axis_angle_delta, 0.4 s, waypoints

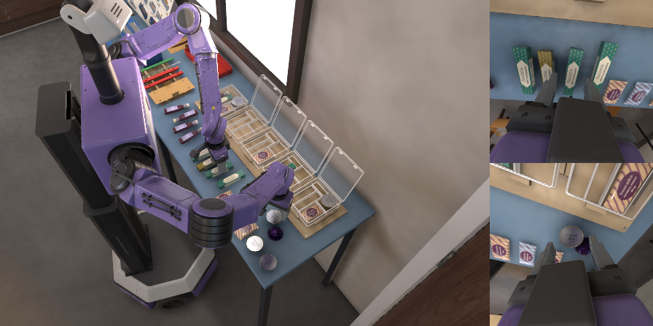R 462 -284 65, 0 0 -100, 74 -67 0, 67. L 322 -35 51, 0 0 -100, 22 -98 0, 54. Base. Camera 216 -845 1186, 14 56 -81, 97 -26 -1

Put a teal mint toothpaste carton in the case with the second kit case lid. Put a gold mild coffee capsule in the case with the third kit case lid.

right position: -0.1 0.0 -2.9; rotation: -0.68 0.18 0.71 0.7
left position: 0.0 0.0 -1.1; gripper: 4.0
base: 0.0 0.0 0.0
